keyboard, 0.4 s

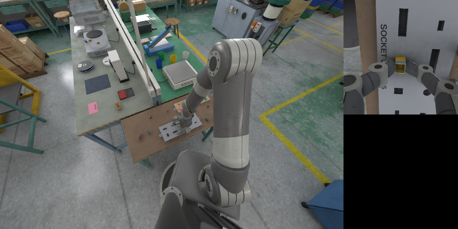R 88 841 369, -6 100 -3, -44 0 90, 12, tips 0 -19 175, 30 95 176, 0 15 178, -30 95 177. Base. Head 20 60. Camera 884, 0 87 50, 100 0 0

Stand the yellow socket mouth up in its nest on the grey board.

> a2 i1 l2 x12
